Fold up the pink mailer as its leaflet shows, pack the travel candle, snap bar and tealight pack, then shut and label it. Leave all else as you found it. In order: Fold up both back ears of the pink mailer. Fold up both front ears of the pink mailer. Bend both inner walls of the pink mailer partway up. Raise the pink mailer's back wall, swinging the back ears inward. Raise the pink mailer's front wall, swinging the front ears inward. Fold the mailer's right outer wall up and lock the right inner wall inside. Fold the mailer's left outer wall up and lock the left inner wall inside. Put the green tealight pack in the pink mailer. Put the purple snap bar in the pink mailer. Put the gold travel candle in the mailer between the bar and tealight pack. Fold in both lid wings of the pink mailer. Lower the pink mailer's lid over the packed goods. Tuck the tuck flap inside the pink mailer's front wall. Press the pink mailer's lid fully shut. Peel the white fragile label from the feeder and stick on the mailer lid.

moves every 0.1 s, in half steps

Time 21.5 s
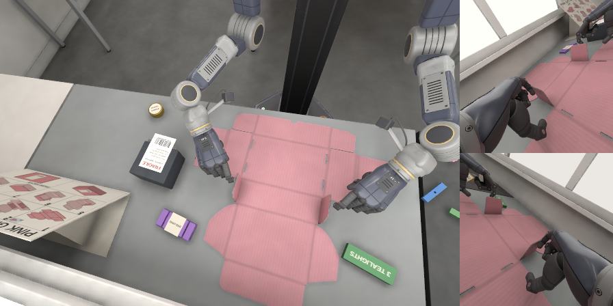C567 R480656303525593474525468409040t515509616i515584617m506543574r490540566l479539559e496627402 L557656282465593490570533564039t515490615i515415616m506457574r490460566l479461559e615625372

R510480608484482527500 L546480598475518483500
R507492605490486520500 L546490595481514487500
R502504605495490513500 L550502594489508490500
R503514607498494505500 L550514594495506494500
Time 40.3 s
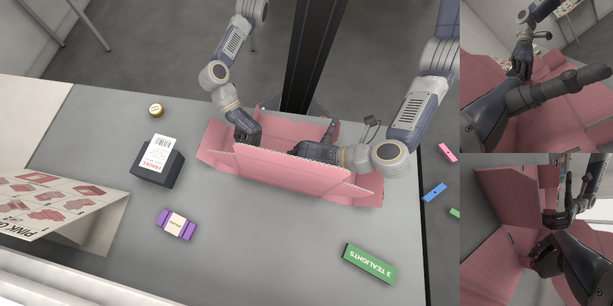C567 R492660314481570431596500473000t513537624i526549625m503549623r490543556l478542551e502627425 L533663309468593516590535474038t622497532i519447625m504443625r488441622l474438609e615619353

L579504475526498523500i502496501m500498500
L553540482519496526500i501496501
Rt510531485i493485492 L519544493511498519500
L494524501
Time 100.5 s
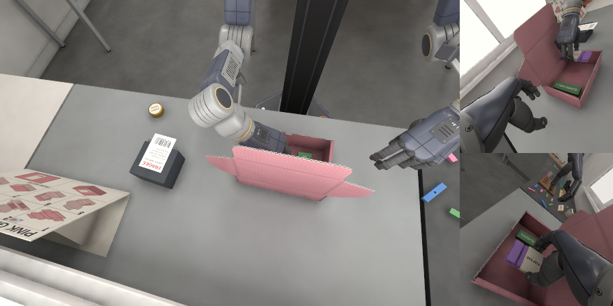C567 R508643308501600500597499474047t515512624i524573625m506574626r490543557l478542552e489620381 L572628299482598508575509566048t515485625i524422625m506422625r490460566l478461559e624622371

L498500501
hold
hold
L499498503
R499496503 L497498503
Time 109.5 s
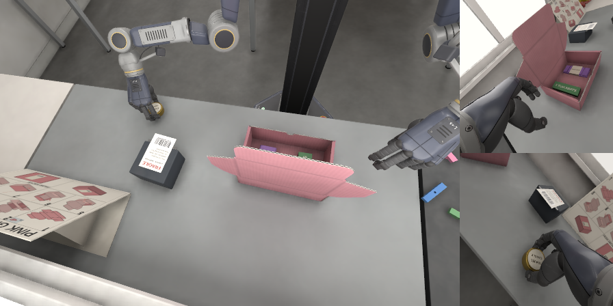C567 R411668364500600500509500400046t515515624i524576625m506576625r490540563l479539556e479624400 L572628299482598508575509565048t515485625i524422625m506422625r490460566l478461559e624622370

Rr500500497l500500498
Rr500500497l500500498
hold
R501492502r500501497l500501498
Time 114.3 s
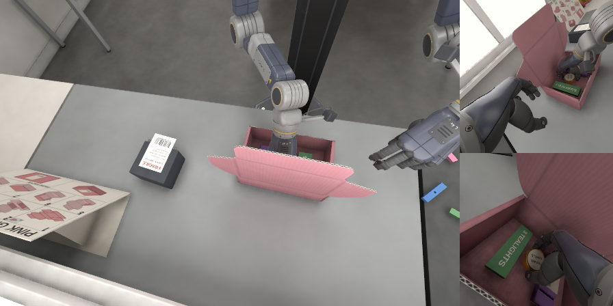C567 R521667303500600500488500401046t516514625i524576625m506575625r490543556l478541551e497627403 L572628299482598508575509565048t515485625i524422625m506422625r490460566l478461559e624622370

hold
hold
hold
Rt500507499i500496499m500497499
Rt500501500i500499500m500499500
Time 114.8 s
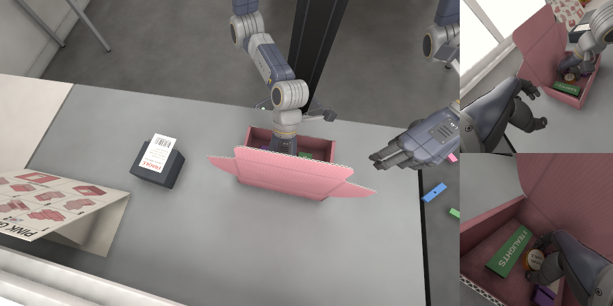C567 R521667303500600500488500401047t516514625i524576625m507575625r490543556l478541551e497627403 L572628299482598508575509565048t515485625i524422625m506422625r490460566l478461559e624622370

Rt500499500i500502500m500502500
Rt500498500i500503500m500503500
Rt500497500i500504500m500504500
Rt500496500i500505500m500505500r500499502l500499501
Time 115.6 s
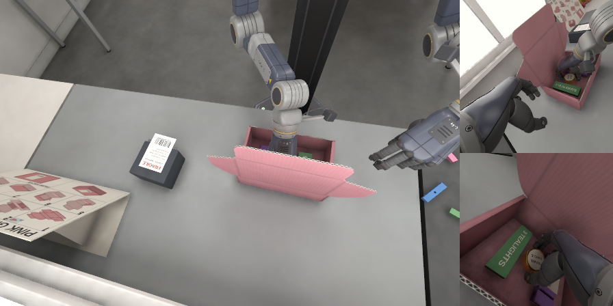C567 R521667303500600500488500401057t516510625i524582625m507582625r490542561l479540556e497627403 L572628299482598508575509565048t515485625i524422625m506422625r490460566l478461559e624622370

Rr500498504l501499504
Rr500499504l500500502
hold
Rl500500501
R499482503r500500501
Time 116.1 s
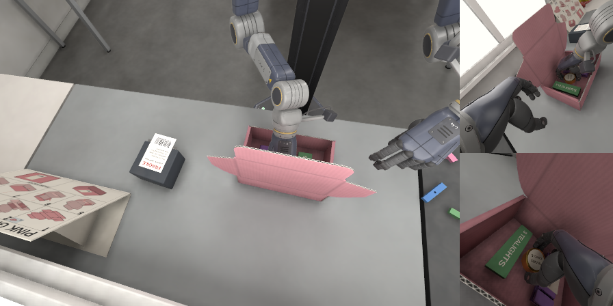C567 R521667303500600500488500401057t516510625i524582625m507582625r490540565l479539559e497627403 L572628299482598508575509565048t515485625i524422625m506422625r490460566l478461559e624622370

R499450503
R499428503
R501422502
R501422506
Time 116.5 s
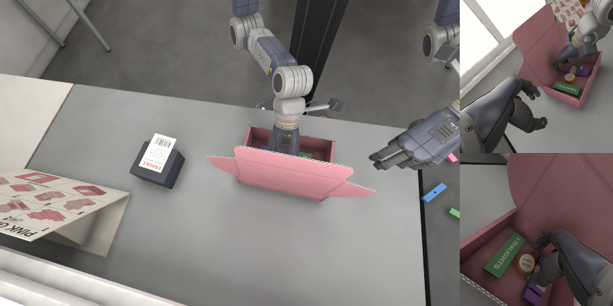C567 R521654303500600499488499401057t516510625i524582625m507582625r490540566l479539560e497626400 L572628299482598508575509565048t515485625i524422625m506422625r490460566l478461559e624622370

R501422513
R506428528
R512442550
R511462548
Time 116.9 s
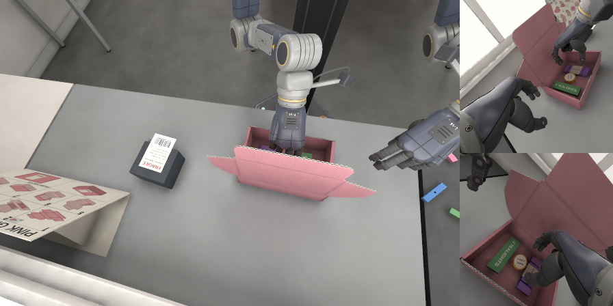C567 R522638309500600499488499401057t516510625i524583625m507583625r490540566l479539560e497626398 L572628298482598508575509565048t515485625i524422625m506422625r490460566l478461559e624622370

R506484526
hold
hold
hold
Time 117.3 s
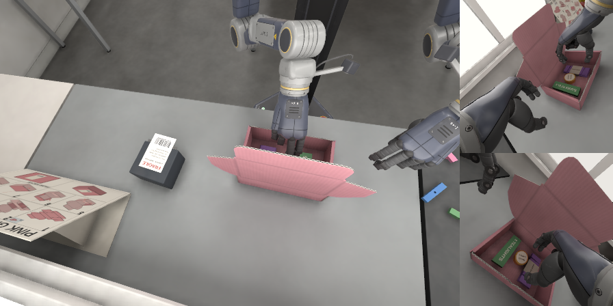C567 R523636312499600500488500401057t516510625i524583625m507583625r490540566l479539560e497626399 L572628299482598508575509565048t515485625i524422625m506422625r490460566l478461559e624622370

R498498501
hold
R499496503
hold
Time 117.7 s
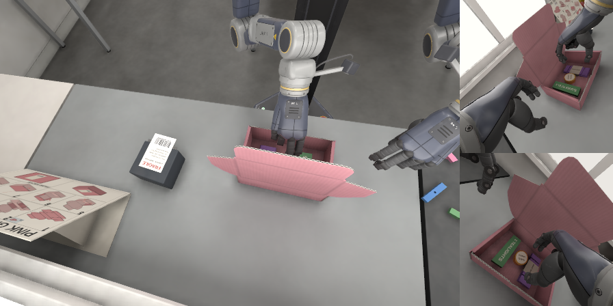C567 R523636312499600500488500401057t516510625i524583625m507583625r490540566l479539560e497626398 L572628299482598508575509565048t515485625i524422625m506422625r490460566l478461559e624622370

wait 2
Li500498501
Lt500506501i500492502m500496501r500501505l501500501
Lt500516501i499482501m499486501r499499524l501502515
Lt501523499i497480499m498478500r497473550l499491538
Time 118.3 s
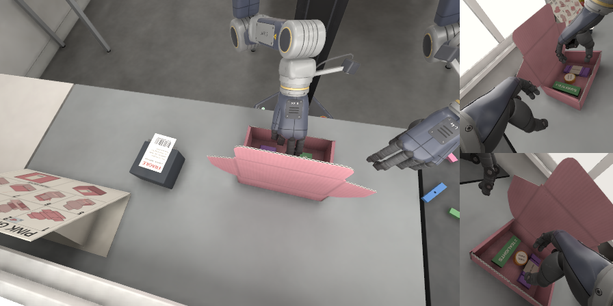C567 R523636312500600500488500401057t516510625i524583625m507583625r490540566l479539560e497626398 L572628299482598508575509565063t514492626i524413627m506416626r490462575l479462564e624622370

Lt501520497i497482497m498478499r497443549l494458546
Lm499485499r499443528l492438527
Lr500464505l495451505
Lr500483498l499477494
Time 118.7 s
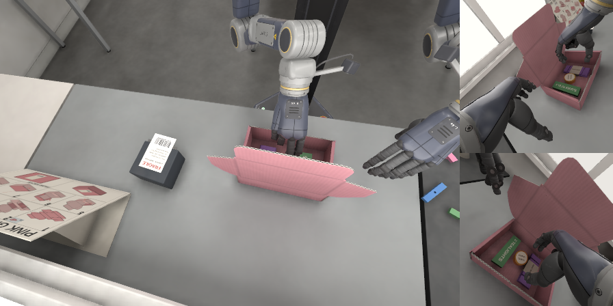C567 R523636312500600500488500401057t516510625i524583625m507583625r490540566l479539560e497626398 L572628299482598508575509565096t515512623i521395624m504394626r488403623l472406607e624622370

Lr500490498l500490495
hold
Rt499499500i500502500m500501500
Rt499494501i499509502m499505501r500499506l500499501
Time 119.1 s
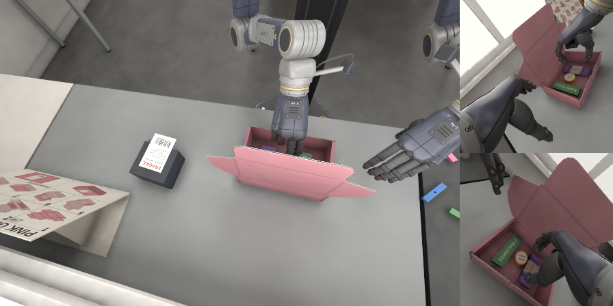C567 R523636312500600500488500401058t515510625i524583625m507583625r490540566l479539560e497626398 L572628299482598508575509565096t515512623i521395624m504393626r488393622l472397603e624622370

Rt500485500i498513501m499513501r499503529l502496516
Rt500481498i497518498m498519500r496534552l498514542
Rt500485498i498511498m498518499r495561546l493550544
Ri499508498r498556523l492563524
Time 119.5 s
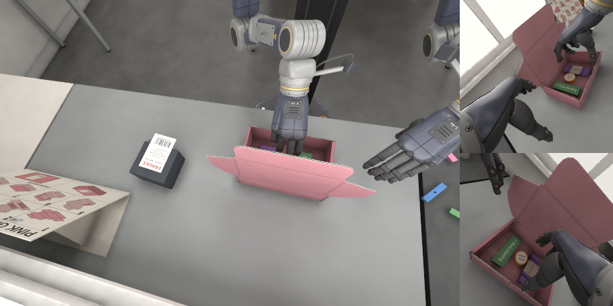C567 R523636312500600500488500401096t515491624i521602625m505602626r486570620l476554603e497626398 L572628299482598508575509565096t515512623i521395624m504393626r488393622l472396603e624622370

Ri500504499r501530504l494545502
Rr502515498l500518495
Rl500509495
hold
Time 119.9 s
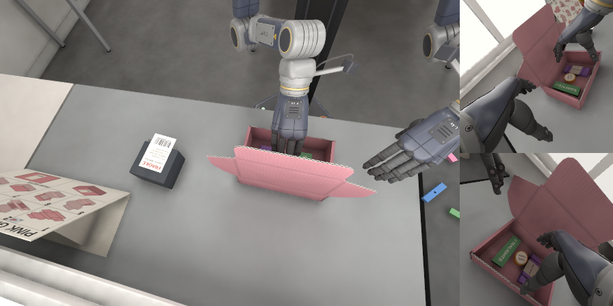C567 R523636312500600500488500401096t515488623i521606624m504606625r488606622l472600605e497626398 L572628299482598508575509565096t515512623i521395624m504393626r488393622l472396603e624622370

hold
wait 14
R495494503499502498500t500503501i500498501m500499500r500499500l500501500 L498494501500498500500t500498501i500501501m500501500r500501500l500501500
R465468505496512491500t500509501i500491501m500495500r500495500l500495503 L497472495503486507500t500490502i500509501m500505500r500505500l500504502
R434440509494522483500t500507501l500496502 L496450486509474514500i500508501r500505500l500504502
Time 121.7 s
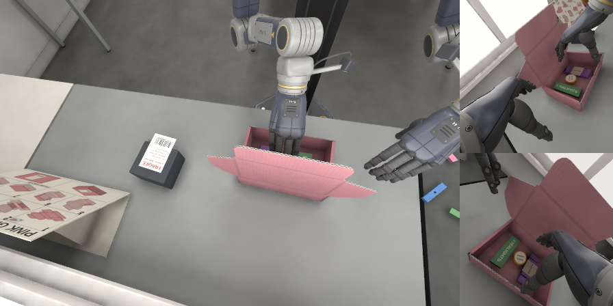C567 R520633312502600498484499401096t515492624i521602625m504605625r488605622l472600604e497626399 L572626298479597508572510569096t515509624i521398625m504395626r488395622l473400604e624622370

R419426511493528479500t500506500i500494500m500495500r500495500l500498501 L493440481511468515500i500505500m500504500r500505500l500505503
R417424512493528479500t500504500i500495500m500495500r500495500l500498501 L493442479512468516500t500497500i500504500m500504500r500505500l500505502
R415426511492528477500t500505500i500494500m500495500r500495500 L489450476512468516500t499497500i500505500m500504500r500505500l500504502
R415426507492528477500t500505500i500494500m500495500r500495500l500498501 L484458474512468516500i500505500m500505500r500505500e510486469
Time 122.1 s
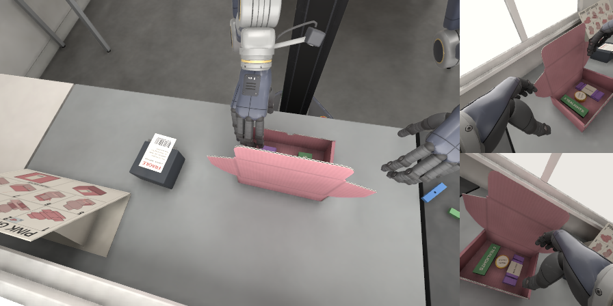C567 R503617314518598490463497407081t515499624i521593625m504598625r488598622l472596606e496625396 L570613293466593510552510585082t515501625i521406625m504401625r488402622l473407608e627619362

R416436499492524477500t500505500i500494500m500495500r500495500l500496502 L478470471511468515500t500497500i500504500m500505500r500505500l500509502
R420452489491516476500t500505500i500494500m500495500r500495500 L473482466511470515500i500505500m500505500r500505500l500508501
R427474472490506474500t500505500i500494500m500495500r500495500l500496502 L468492460512470516500t500497500i501505500m500505500r500505500l500506500
R433494456490496474500t500505500i500494500m500495500r500495500l500497501 L465502457512470516500t500497500i501505500m500505500r500505500l500504500
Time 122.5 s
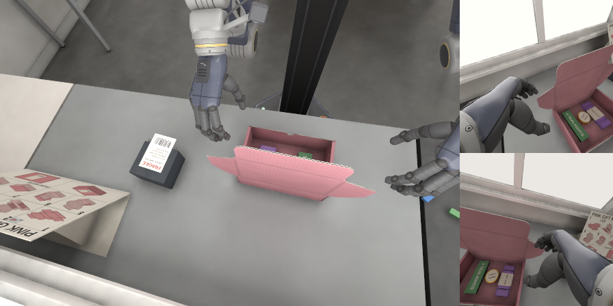C567 R486606310534592480452499412068t515506624i521585625m504592625r488592622l472592608e492623388 L563609285453588510530506595073t515498625i521412625m504407625r488408621l473416609e626617356

R435514440487486473500t500505500i500494500m500495500r500495500l500496501 L460506457511472515500i500505500m500505500r500505500l500505500
R438528434487482471500t500504500i500495500m500495500r499495500l500496500 L461510459511474515500t500498500i500505500m500505500r500505500l500506500
R461538459491488480500t500504500i500495500m500495500r499495500l500498500 L477524473507482510500t500497500i500505500m500505500r500505500l500505500
R488542488t500504500i500495500m500495500r500495500l499501499 L493538494i500505500m500505500r500505500l500505500
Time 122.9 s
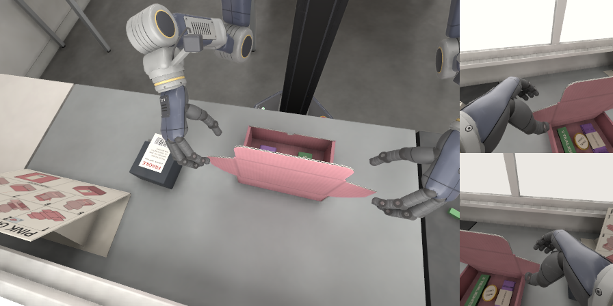C567 R474611298553582478461501408056t515511624i521579625m504585625r487585622l473583611e487621384 L555612276443582507512500599064t515495625i521418625m504414625r488415621l473422609e622617353

R503544503t500504500i500495500m500495500r500495500l499503498 L503544505t500497500i500505500m500505500r500505500l500505500
R506544504t500504500i500495500m500495500r500495500l499503498 L504544505t500497500i500505500m500505500r500505500l500505500
R503546503t500504500i500495500m500495500r500495500l499503498 L501544502i500505500m500505500r500505500l500505500e497510521
R500544500t500504500i500495500m500495500r500495500l499508498 L498542501t500497500i500505500m500505500r500505500l500505500
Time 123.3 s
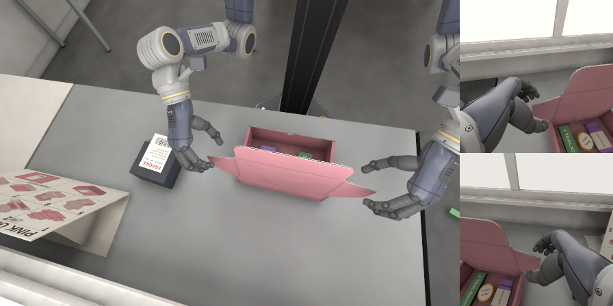C567 R475621298553582478461500408045t515516624i521572625m504579625r487579622l473582611e490623389 L556622276443582507512500599054t515491625i521425625m504420626r488421622l472429609e620620359

R498526501t500504500i500495500m500495500r500495500 L499526503t500496500i500505500m500505500r500505500l500505500
R499508503t500504500i500495500m500495500r500495500 Lt500496500i500505500m500505500r500505500l500505500
Rt500504500i500495500m500495500r500495500 Lt500495500i500505500m500505500r500505500l500505500
Rt500504500i500495500m500495500r500495500 Lt500494500i500505500m500505500r500505500l500505500
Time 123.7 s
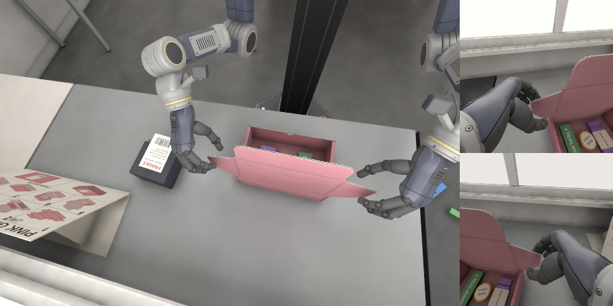C567 R475625298553582478461500408034t515520624i521566625m504572625r487573622l472590609e490624391 L555625276443582507512500599043t515487625i521431625m504426626r488428622l472435609e619621361

Rt500504500i500495500m500495500r500495500 Lt500494500i500505500m500505500r500505500l500505500
Rt500504500i500495500m500495500r500495500 Lt500493500i500505500m500505500r500505500l500505500
Rt500504500i500495500m500495500r500495500 Lt500493500i500505500m500505500r500505500l500505500
Rt500504500i500495500m500495500r500495500 L501498502t500493500i500505500m499505500r500505500l500505500
